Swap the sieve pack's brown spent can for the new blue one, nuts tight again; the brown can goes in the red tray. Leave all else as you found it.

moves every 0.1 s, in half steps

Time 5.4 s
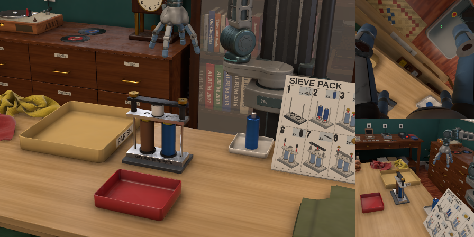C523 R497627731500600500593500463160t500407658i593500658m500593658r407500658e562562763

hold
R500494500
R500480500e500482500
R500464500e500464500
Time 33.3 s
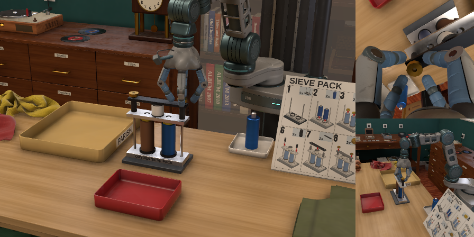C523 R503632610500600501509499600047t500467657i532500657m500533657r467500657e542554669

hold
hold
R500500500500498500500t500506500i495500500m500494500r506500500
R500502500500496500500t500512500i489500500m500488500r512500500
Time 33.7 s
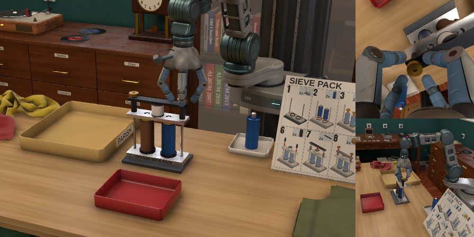C523 R503632610500600500507500600045t500468657i532500657m500532657r468500657e542554670

R500500500500496500500i489500500
R500500500500496500500t500507497i489500496m500489496r511500496
R500500500500494500500t500503500i497500500m500496500r504500500
R499500502500486500500t500508497i490500495m500489495r511500495
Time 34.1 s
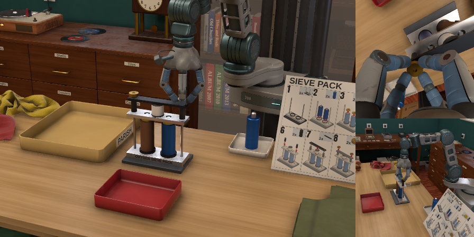C523 R503633610500600500503500600025t500478656i522500656m500522657r478500657e542554670

R500498500500450500500t500516492i477500488m500476487r524500487
R500500500500412500500t500525485i464500476m500463475r536500475
R499498502500394500500t500522487i468500479m500466478r533500478
R499498502500390500500t500520489i470500481m500468480r531500481
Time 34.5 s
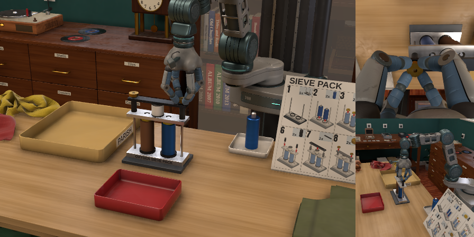C523 R503633610500600500450500587021t500480656i520500656m500520656r480500656e540554671

R500498500500388500500m500469481r530500481e484502513
R500498500500388500500t500519489i471500482m500470481
R499498502498390499500
R500498500500390500500t500519490i472500483r529500483
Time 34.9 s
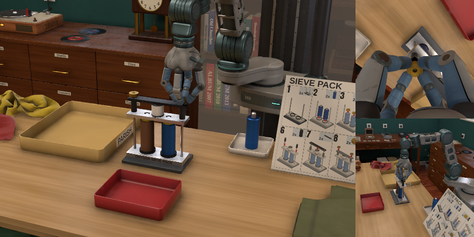C523 R503633610500600500402500521021t500480656i520500656m500520656r480500656e537554673

R500498500500390500500r529500482
R500498500501390498500i471500482
R500498500501390498500
R500498500500390500500
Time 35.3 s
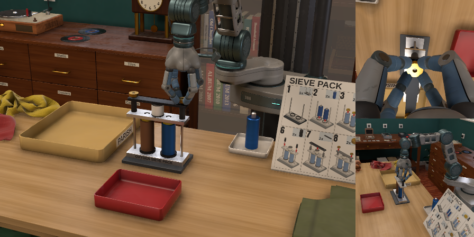C523 R503633610500600500418500442021t500480656i520500656m500520656r480500656e535555674

R500498500500388500500
R500498500500388500500
R500498500500390500500i472500483
R500498500500390500500
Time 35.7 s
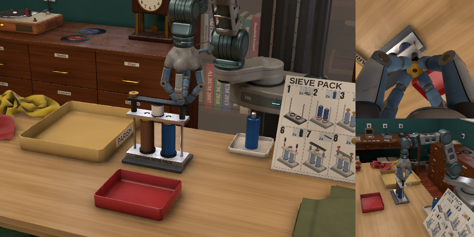C523 R503633611500600500488500401021t500480656i520500656m500520656r480500656e534556675

R500498500500390500500e489508505
R500498500500390500500
R500498500500390500500
R500498500500390500500
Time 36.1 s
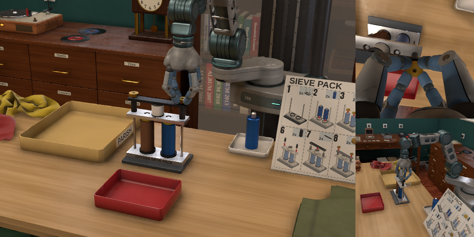C523 R503632611500600500565500424021t500480656i520500656m500520656r480500656e532557676

R500498500500390500500
R500498500499388502500
R500498500499388502500
R502498501500390500500
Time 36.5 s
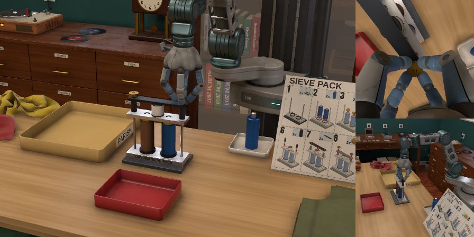C523 R503632610500600500600500497021t500480656i520500656m500520656r480500656e531558676

R500498500500390500500
R502498501500398500500
R502498501499436502500
R502498501499476502500
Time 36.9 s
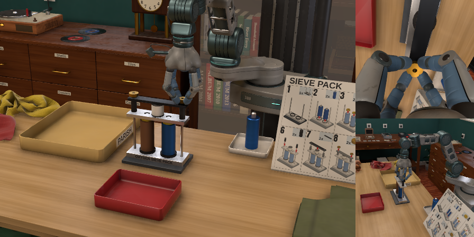C523 R503632610500600500579500561021t500480656i520500656m500520656r480500656e531559677

hold
hold
R500498500500504500500t500514493i479500488m500477487r522500488
R500498500500506500500t500505498i492500497m500492497r508500497
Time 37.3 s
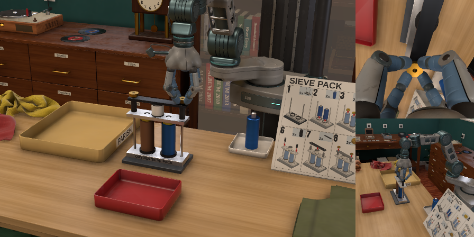C523 R503632610500600500578500562021t500480656i520500656m500521656r480500656e531558677

R500496500500508500500t500499500i501500500m500501500r499500500
R500494500500518500500t500497500i503500500m500503500r497500500
R500494500500558500500t500495500i505500500m500505500r495500500
R502496501500596500500t500492500i508500500m500508500r492500500e500500500
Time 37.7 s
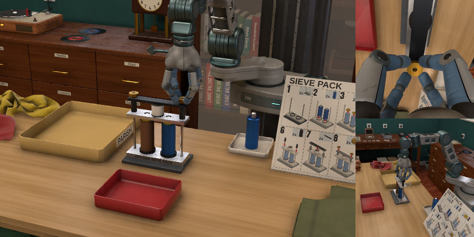C523 R503632610500600500590500544028t500477656i524500656m500524657r476500657e531558676

R500498500500612500500
R499500502500616500500t500496501
R500500500500618500500i502500501
R500500500500616500500
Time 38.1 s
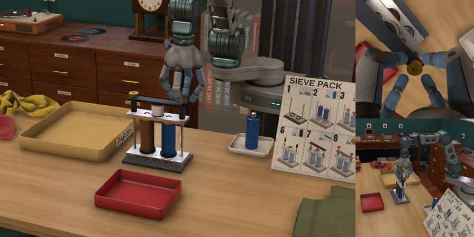C523 R503631611500600500592500460041t500470657i530500657m500530657r470500657e532557676

R500500500500616500500
R500500500500616500500
R501500498500616500500
R500500500500616500500
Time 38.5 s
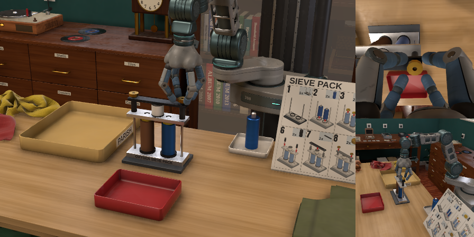C523 R503631610499600500528500404042t500470658i531500658m500531657r470500657e534556675

R500500500498616499500
R500500500498616499500e500498500
R500500500500616500500
R499500502500618500500
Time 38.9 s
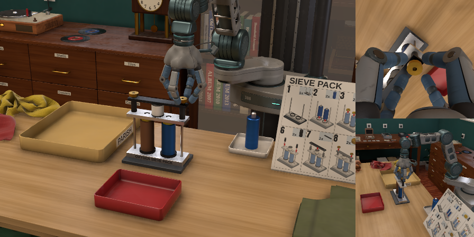C523 R503631611500600500444500417042t500470658i531500658m500531657r470500657e535555675

R500500500500616500500
R500498500500616500500
R500500500498616499500
R500500500498616499500
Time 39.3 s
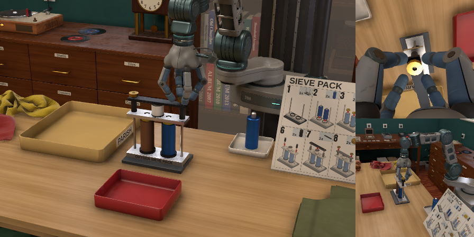C523 R503631610500600500401500490042t500470658i531500658m500531657r470500657e537554673

R502500501500616500500t500499500
R500500500500616500500e508498496
R500500500500616500500
R499502502500618500500
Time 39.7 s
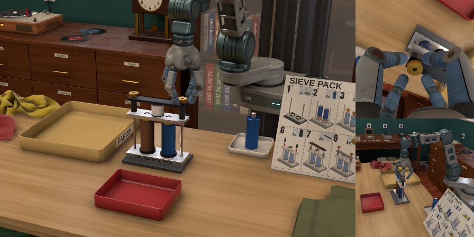C523 R503631611500600500428500570043t500469658i531500658m500531657r470500657e539554672

R500504500500618500500
R501502498500608500500
R500502500500566500500
R500500500500524500500
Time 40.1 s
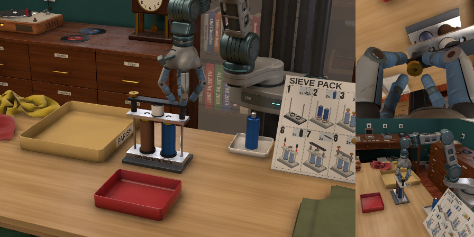C523 R503632610500600500493500600043t500469658i531500658m500531657r470500657e541553670

R500500500
hold
Rt500506500i495500500m500495500r505500500
R500502500502498501500t500510500m500490500r510500500
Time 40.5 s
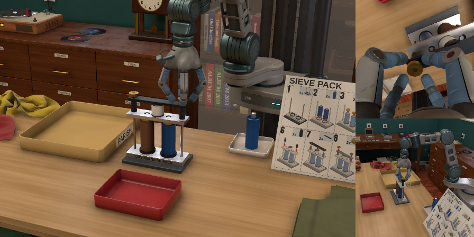C523 R503632610500600500495500600038t500472658i529500658m500529657r472500657e541553670

R500502500502496501500t500505500i495500500
R500502500500494500500t500506500i494500500m500495500r504500500
R500500500500494500500t500501500i495500500m500501500r499500500
R500500500500494500500t500506497i492500496m500492496r508500496
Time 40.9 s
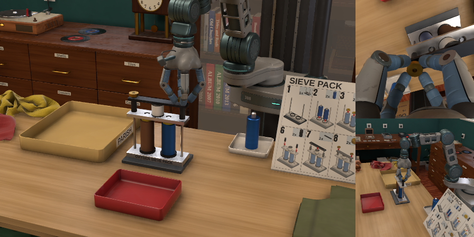C523 R503632610500600500491500600028t500477658i523500658m500524658r476500657e541554670

R500500500500486500500t500515492i479500489m500477488r524500488
R500500500500448500500t500516491i478500487m500474486r526500486
R499498502500408500500m500476487r524500487
R499498502500390500500t500516492i477500487m500474486r525500486e482502515
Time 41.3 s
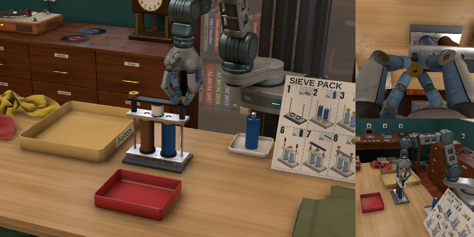C523 R503633610500600501446499584023t500479656i521500656m500521657r479500656e540554670

R500498500498388499500t500519490i473500483m500470482r529500482
R500498500498386499500t500522488i469500480m500466478r533500479
R500498500500386500500t500523487i467500479m500465477r535500477
R500498500500386500500
